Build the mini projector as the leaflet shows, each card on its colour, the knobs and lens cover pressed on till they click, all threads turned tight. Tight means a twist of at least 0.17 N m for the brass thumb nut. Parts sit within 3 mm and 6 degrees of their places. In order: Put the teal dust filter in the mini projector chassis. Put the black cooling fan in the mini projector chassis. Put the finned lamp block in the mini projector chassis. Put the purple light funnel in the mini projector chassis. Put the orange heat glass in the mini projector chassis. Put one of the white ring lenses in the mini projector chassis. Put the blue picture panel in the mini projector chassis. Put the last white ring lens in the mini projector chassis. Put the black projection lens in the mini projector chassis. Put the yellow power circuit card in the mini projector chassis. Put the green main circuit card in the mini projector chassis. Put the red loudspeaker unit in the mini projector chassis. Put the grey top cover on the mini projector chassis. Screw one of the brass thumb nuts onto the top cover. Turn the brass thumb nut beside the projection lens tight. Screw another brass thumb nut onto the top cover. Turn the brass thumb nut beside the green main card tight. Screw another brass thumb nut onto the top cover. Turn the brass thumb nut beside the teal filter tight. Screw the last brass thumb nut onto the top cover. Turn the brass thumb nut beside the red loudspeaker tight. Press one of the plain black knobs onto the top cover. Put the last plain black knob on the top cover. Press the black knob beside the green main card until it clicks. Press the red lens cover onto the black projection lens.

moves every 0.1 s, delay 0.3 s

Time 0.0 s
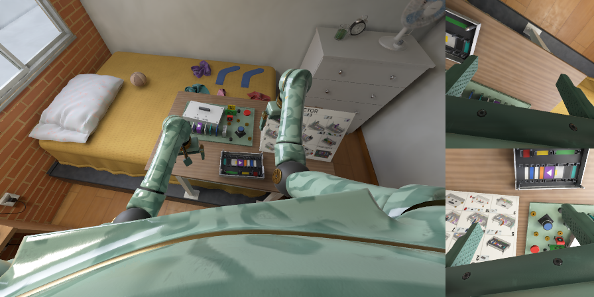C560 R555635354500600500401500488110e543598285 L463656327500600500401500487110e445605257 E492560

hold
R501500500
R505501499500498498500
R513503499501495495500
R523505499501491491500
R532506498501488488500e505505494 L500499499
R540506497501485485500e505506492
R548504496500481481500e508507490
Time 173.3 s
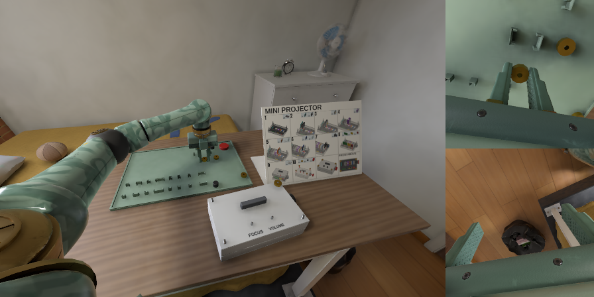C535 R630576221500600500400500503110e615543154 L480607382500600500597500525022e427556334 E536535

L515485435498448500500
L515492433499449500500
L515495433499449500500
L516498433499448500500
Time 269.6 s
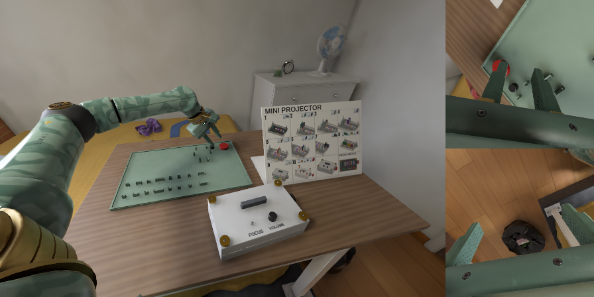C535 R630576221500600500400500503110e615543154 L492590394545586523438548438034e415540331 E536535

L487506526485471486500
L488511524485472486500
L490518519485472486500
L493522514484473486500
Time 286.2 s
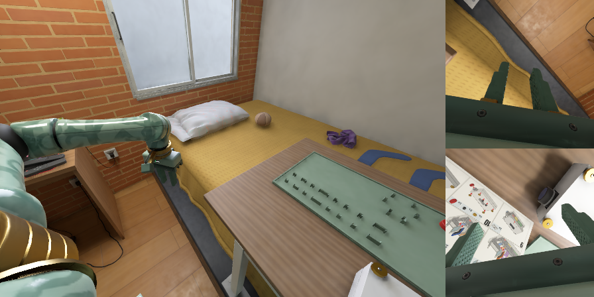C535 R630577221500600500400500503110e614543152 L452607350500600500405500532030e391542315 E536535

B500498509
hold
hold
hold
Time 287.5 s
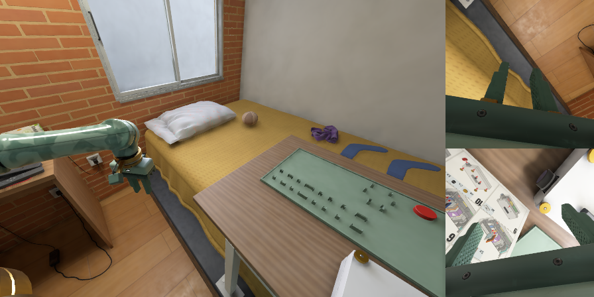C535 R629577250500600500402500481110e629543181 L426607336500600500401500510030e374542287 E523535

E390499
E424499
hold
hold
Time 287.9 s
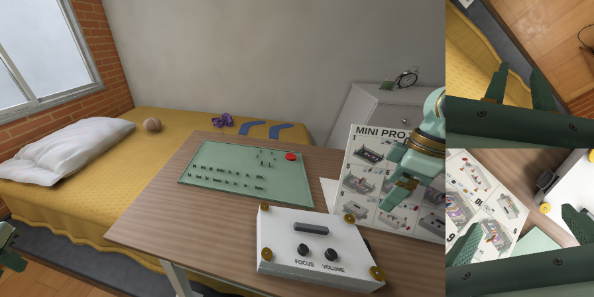C534 R593577320500600500430500429110e632543263 L377607276500600500412500452030e362542206 E488535

hold
hold
hold
hold
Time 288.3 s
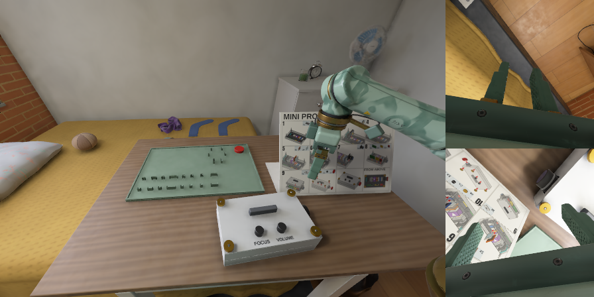C534 R566577341500600500450500413110e619543296 L369607244500600500427500432030e372542172 E473535

hold
R488504501504489500460
R476509501509478499460
R467512502512471497460
R465512502514469496484
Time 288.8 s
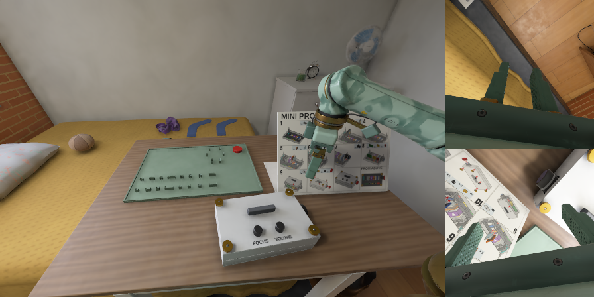C534 R565577341500600500452500412110e618543297 L369607243500600500428500431030e372542171 E473535

R463513503514468495500
R463513503514468493500
R463512505514467491500
R464511508514468489500
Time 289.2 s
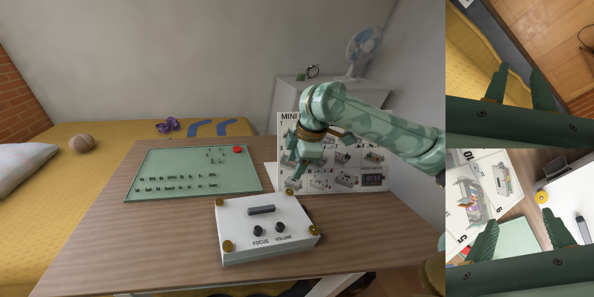C534 R552582342501598518493518402061e614550302 L369607243500600500428500431030e372542171 E473535

R467510515514469487500
R470508524514470486500
R475506532513471485500e470530507
R480503536513471483500
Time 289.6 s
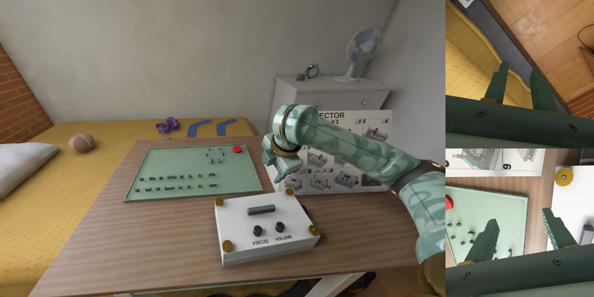C534 R536587345502592538541534415061e603561310 L369607243500600500428500431030e372542171 E473535

R485501539514472482500
R488500540514473480500
R491499541514475479500
R493498542514476478500e492505501
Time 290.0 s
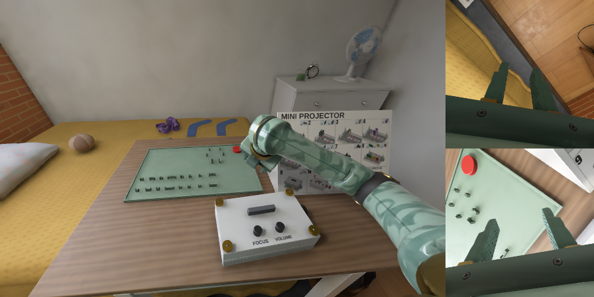C534 R526590359502583556579532448061e590574313 L369607243500600500428500431030e372542171 E473535

R494497546513479480500e493499504
R493498551511484484500
R491500557506491491500
R491505560503496497500
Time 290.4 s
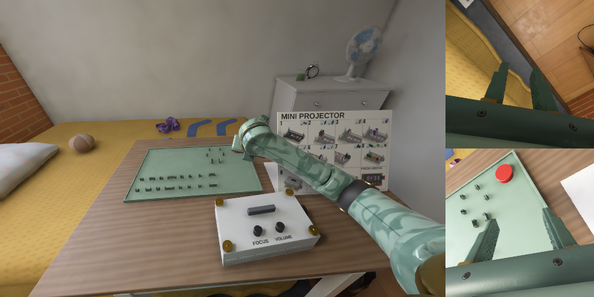C534 R522589376503570571598511485061e582580313 L369607243500600500428500431030e372542171 E473535

R493517550
R496529535
R499531519
R501525508
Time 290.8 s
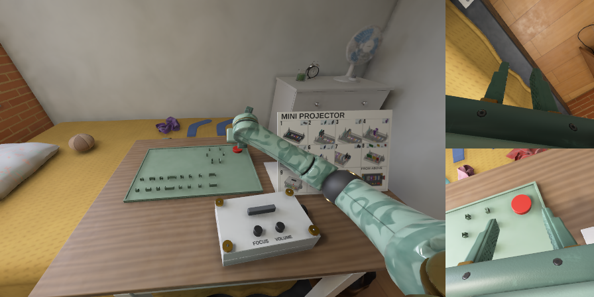C534 R518591400503565576600499497061e575577318 L369607243500600500428500431030e372542171 E473535

R502515502
hold
hold
hold
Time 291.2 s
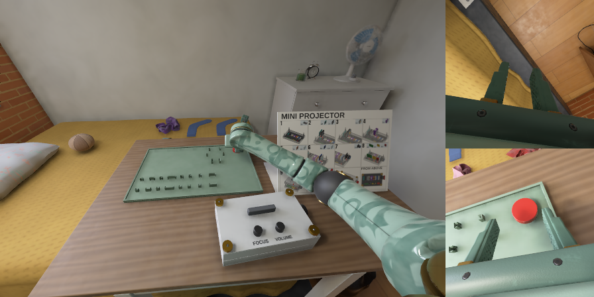C534 R517602407502564576600499498061e570578319 L369607243500600500428500431030e372542171 E473535

R501500500
hold
R502503504
R503510511
R504517517
R503521520
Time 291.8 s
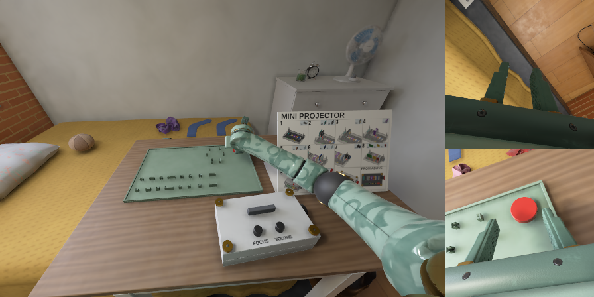C534 R517603407502564577600500497061e570578318 L369607243500600500428500431030e372542171 E473535

R502519519
R501515515500500500500
R501510509
hold
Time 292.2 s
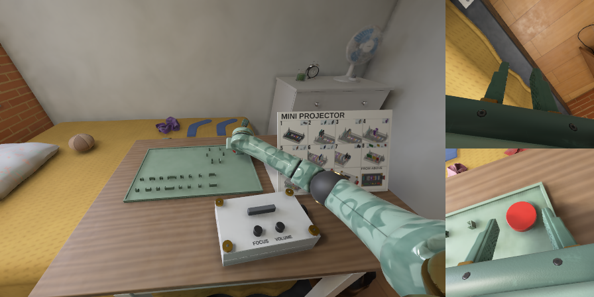C534 R519610414502565576600500497061e567578319 L369607243500600500428500431030e372542171 E473535

hold
hold
R500499500500500500460
R500500500500500500460
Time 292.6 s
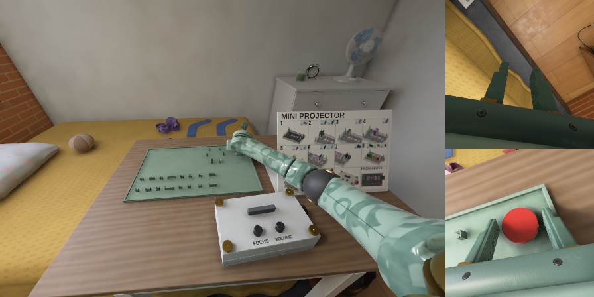C534 R519615418502565576600500497061e563578320 L369607243500600500428500431030e372542171 E473535

R500499500500500500460
R501499499500500500490
R501499499500500500490
R500500500500500500490
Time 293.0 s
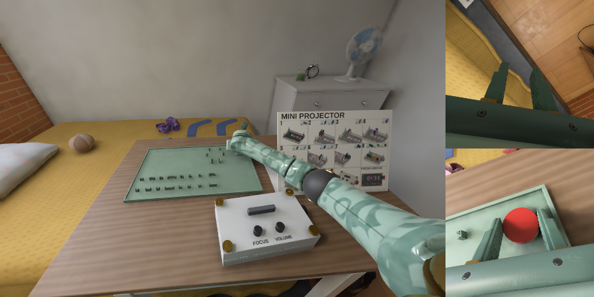C534 R519614418502565576600500497048e563578320 L369607243500600500428500431030e372542171 E473535

hold
hold
hold
hold
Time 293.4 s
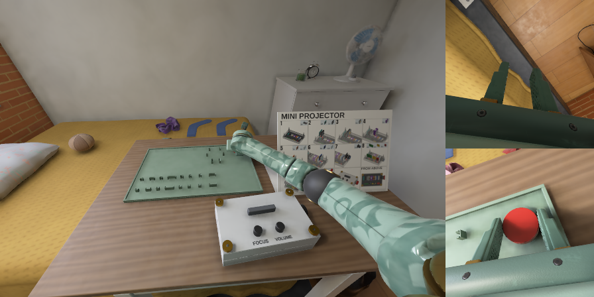C534 R519614418502565576600500497048e563578320 L369607243500600500428500431030e372542171 E473535

hold
R501488499 L501487500
R501474498 L503474501500502500500
R501460494 L514465508500510500500
R502454486 L526465515500518500500
R504454472 L540472524500524500500
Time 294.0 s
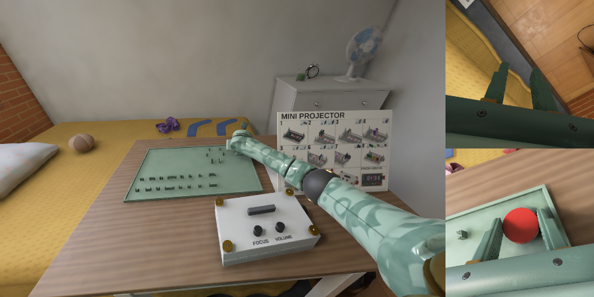C534 R519613418502565576600500497048e564577320 L369605243500600500428500431030e373542171 E473535

R506461457 L550482529500526500510
R507472446499501502500 L555491532500527500500
R508482441497502505500 L556496533500528500500e494485553
R507492440492505514500 L556499533500528500500e498483557
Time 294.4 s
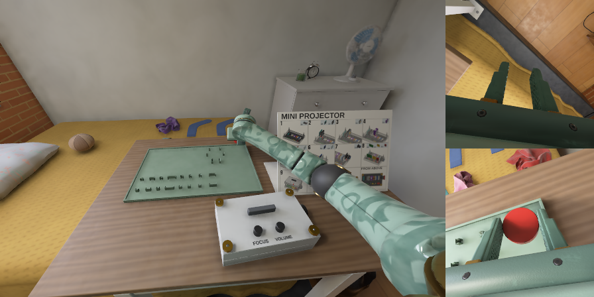C534 R520595412502564576600500497048e570574321 L379592249500600500414500449030e371539177 E473535

R505498440487509523500 L556500533500527499500e503487561
R505501439484511527500 L557500533500527499500
R505502438482512528500 L557500534501527499500
R507503438480512527500 L557500534501528499500
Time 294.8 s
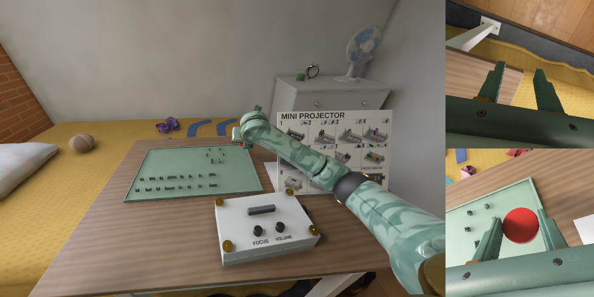C534 R522587388498567574599510494048e582577315 L402589262499600500401499487040e368532199 E473535

R509502441479512525500 L556500533501527499500
R515502453480511521500 L548501529500523500500
R521502464482510517500 L541500525501519500500
R525501470484509514500 L536500522501517499500
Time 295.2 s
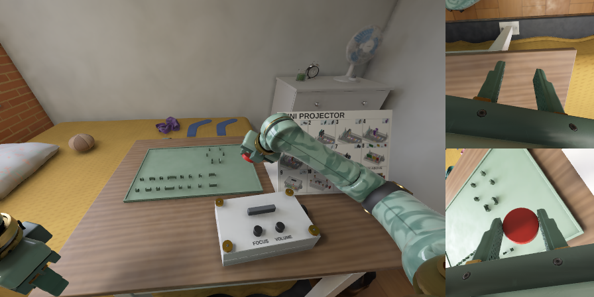C534 R524587363479578559586543473048e596576308 L425589276500600500403500526040e374529226 E473535

R524500476485508512500e536469469 L532500519501516499500
R523499482487507511500e522494470 L529500517500514499500
R524500486487507510500e508523472 L527500517500513500500
R526500486487507509500e503531472 L527500517501513500500
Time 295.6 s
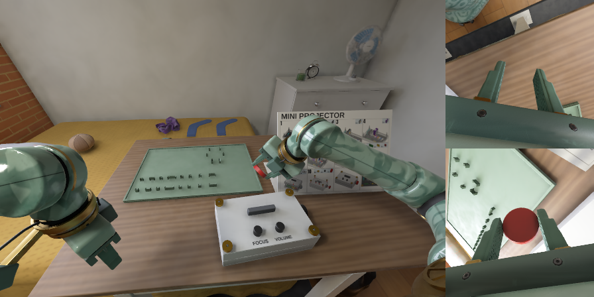C534 R532588346466584542567553449048e614565296 L444589287500600500416500554040e385529245 E473535

R535500485483509510500e506523468 L535499521501517500500
R546500482477513513500 L547499527501523500500
R553501482473514513500 L554500532501526500500
R556502482471514512500 L556501533501527499500
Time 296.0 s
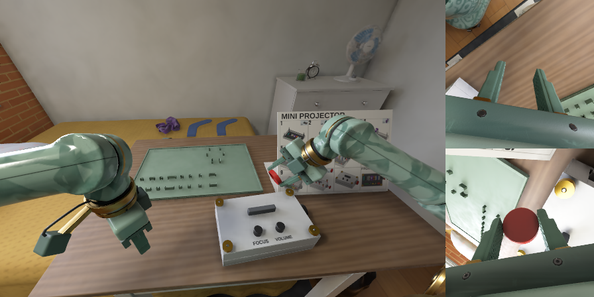C534 R541588339456585530554552433048e620570284 L456589294500600499428500570040e395531255 E473535

R549507484472513510500 L549504529500524499500
R540515486474511508500 L541510524501521500500
R527521490478509506500 L529516517501517500500e532523510
R514523494483507504500 L516520510501513500500
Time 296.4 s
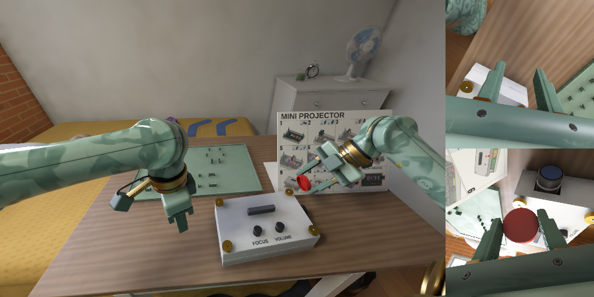C534 R562588332445583509531531410048e623574269 L476589307500600499457500590040e415534269 E473535

R504516497490504502500 L505516504501508499500
R500506498496501500500
R500501499
hold
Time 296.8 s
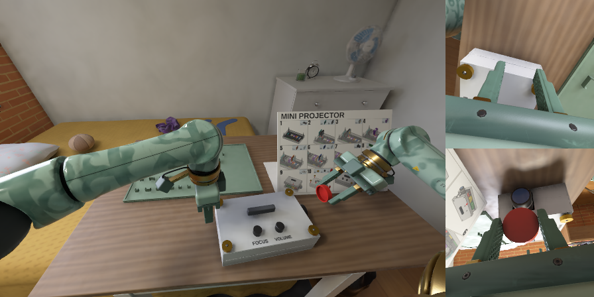C534 R574596328437577492517503401048e625572264 L489595314500600499482501598040e429543274 E473535

hold
hold
R496511499 L502512499
R492523499 L504525499
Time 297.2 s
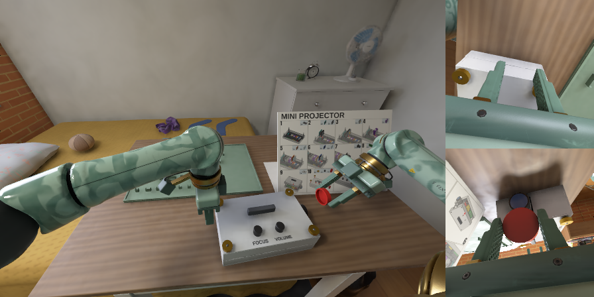C534 R574597328436577490516500401048e625571264 L490597314501600500484500599040e430544274 E473535

R489530499500499501500 L505534499
R488530498 L505534499
R487523497 L504529499
R487514497e493513499 L504522499
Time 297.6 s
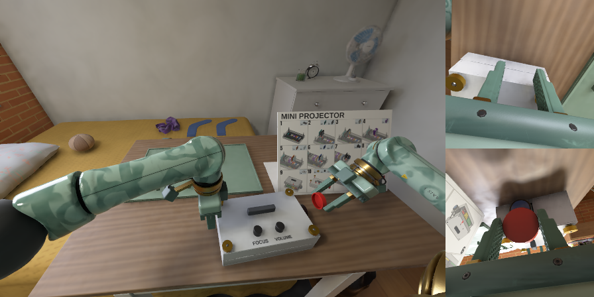C534 R572604328436576489516500401048e624574264 L491604314500600500484500599040e430548274 E473535

R488506498 L505512500
R491502498 L506504500
R492500498
R493500498 L504499500500500500500
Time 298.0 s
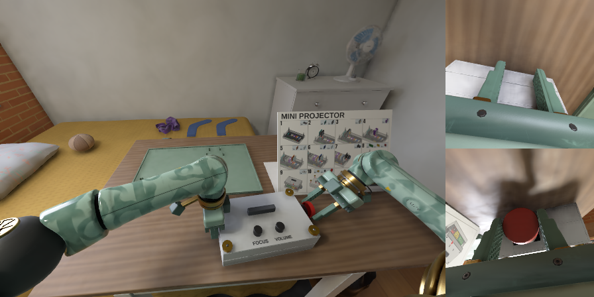C534 R567612327436576489517500401048e621580263 L493616314500600500484500599040e433556273 E473535

R496500499
hold
hold
L504499500
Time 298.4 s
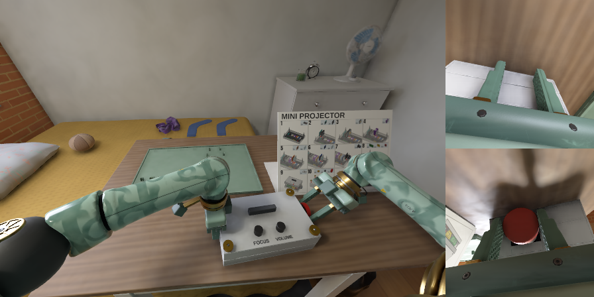C534 R564613326436576489517500401048e621581264 L493616314500600500484500599040e434556273 E473535

hold
hold
R496500499
R494499499 L504500500
